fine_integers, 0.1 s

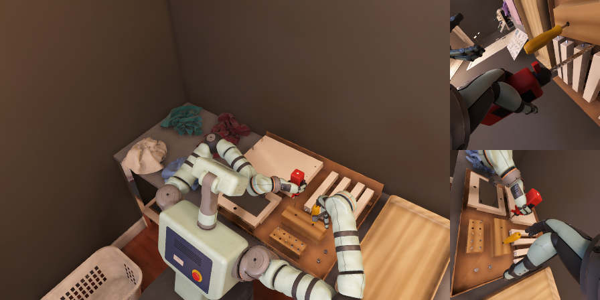R 403 -300 300, 0 0 -100, 70 71 0, 81, tips 13 -11 103, 17 89 104, 4 90 105. L 527 -134 250, 95 1 -33, -1 100 -3, 17, tips 9 -17 107, 19 -52 102, 4 -41 99. Base. Camera -333 -604 1373, 50 52 -69, 65 -75 -9
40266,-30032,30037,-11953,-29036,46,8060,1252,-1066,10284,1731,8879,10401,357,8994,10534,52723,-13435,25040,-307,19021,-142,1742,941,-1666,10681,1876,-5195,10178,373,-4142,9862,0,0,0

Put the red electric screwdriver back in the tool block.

40265,-29987,30078,-11952,-29043,55,8060,1258,-1120,10295,1775,8950,10397,319,9020,10511,51995,-14670,23719,-249,19063,-295,210,1127,-3830,10392,1657,-3124,9253,474,-2836,8897,4,-2,0
